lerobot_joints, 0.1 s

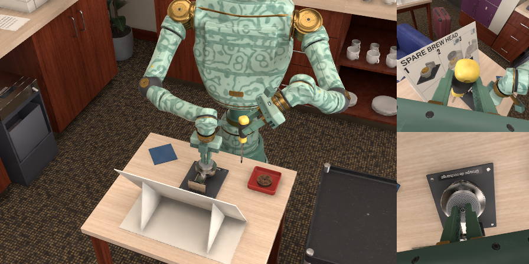R joints 52 19 -71 91 90 -115 110, 415 -70 94, -1 -1 -100, 12 99 -2, 10. L joints 56 28 -29 99 104 -92 8, 542 85 399, 34 -75 -56, -91 -42 1, 32. Torso joints 456. Base. Camera 1627 203 1342, -73 -18 -66, -22 97 -2
{"right_j1.pos": 51.5, "right_j2.pos": 19.0, "right_j3.pos": -71.3, "right_j4.pos": 91.5, "right_j5.pos": 89.8, "right_j6.pos": -115.3, "right_j7.pos": 109.7, "right_grip.pos": 9, "left_j1.pos": 55.5, "left_j2.pos": 27.7, "left_j3.pos": -29.3, "left_j4.pos": 98.8, "left_j5.pos": 104.2, "left_j6.pos": -92.3, "left_j7.pos": 8.4, "left_grip.pos": 29, "t1.pos": 456.4, "forward.pos": 0.0, "left.pos": 0.0, "turn_left.pos": 0.0}

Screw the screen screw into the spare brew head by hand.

{"right_j1.pos": 50.9, "right_j2.pos": 19.2, "right_j3.pos": -70.5, "right_j4.pos": 91.8, "right_j5.pos": 89.8, "right_j6.pos": -115.6, "right_j7.pos": 137.6, "right_grip.pos": 7, "left_j1.pos": 55.5, "left_j2.pos": 27.8, "left_j3.pos": -29.2, "left_j4.pos": 98.9, "left_j5.pos": 104.2, "left_j6.pos": -92.3, "left_j7.pos": 8.5, "left_grip.pos": 0, "t1.pos": 456.2, "forward.pos": 0.0, "left.pos": 0.1, "turn_left.pos": 0.0}
